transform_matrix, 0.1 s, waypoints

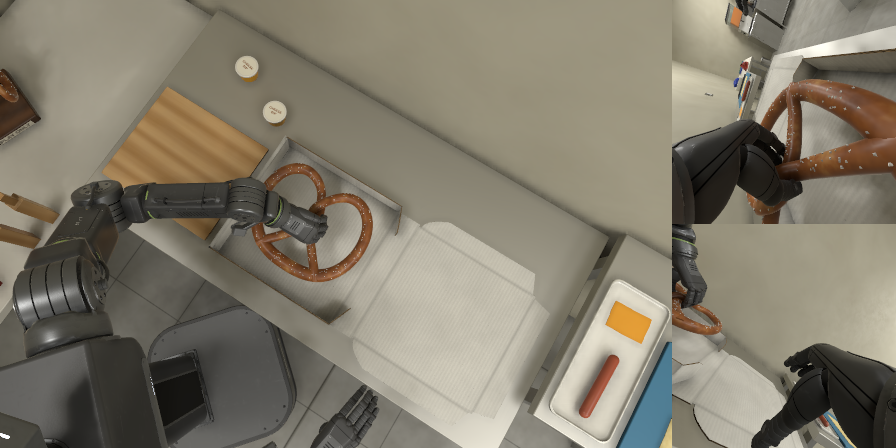R 408 -98 160, 53 31 -79, 68 39 62, 81, tips 13 -10 103, 18 89 104, 3 90 105, -11 90 102, -24 88 86. L 441 272 95, 35 22 -91, -53 85 0, 21, tips 12 -18 104, 17 -55 105, 3 -46 105, -10 -48 102, -24 -48 92. Base. Camera 425 57 1153, 6 19 -98, 95 -31 0
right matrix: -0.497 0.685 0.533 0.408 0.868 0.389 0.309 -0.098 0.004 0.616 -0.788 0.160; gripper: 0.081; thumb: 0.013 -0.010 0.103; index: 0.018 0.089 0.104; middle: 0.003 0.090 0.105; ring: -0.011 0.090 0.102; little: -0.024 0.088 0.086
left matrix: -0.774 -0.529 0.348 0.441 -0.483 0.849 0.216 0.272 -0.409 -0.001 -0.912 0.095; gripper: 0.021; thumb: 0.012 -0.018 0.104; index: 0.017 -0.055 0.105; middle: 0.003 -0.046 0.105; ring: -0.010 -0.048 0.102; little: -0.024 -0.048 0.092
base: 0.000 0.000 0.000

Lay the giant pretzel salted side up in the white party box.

right matrix: -0.502 0.681 0.534 0.409 0.865 0.399 0.304 -0.098 -0.006 0.614 -0.789 0.159
left matrix: -0.775 -0.529 0.347 0.440 -0.483 0.849 0.215 0.272 -0.408 -0.001 -0.913 0.032; gripper: 0.006; thumb: 0.011 -0.038 0.099; index: 0.017 -0.047 0.103; middle: 0.003 -0.040 0.102; ring: -0.010 -0.045 0.101
base: 0.000 0.001 0.000
